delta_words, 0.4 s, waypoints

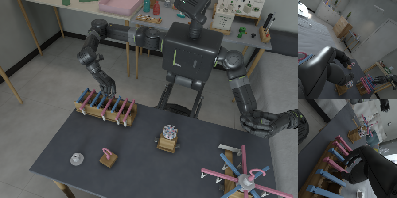R -177 732 699, -5 95 -32, 94 -7 -34, 20, tips 15 29 124, 24 64 126, 6 64 125, -10 40 66, -21 39 59. L 383 530 420, -87 19 47, 48 1 88, 23, tips 15 -28 124, 23 -66 125, 6 -66 125, -10 -40 66, -21 -39 59. Base. Camera 861, 4 73 68, 100 -6 0

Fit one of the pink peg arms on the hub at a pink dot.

R right 10 down 41 away 3 tipnear 2 ccw 3 close 1t500500500i500500499m500500500r500500500l500500500 L right 0 tipaway 0 open 1t500500500i500500500m500500500r500500500l500500500 B500500500
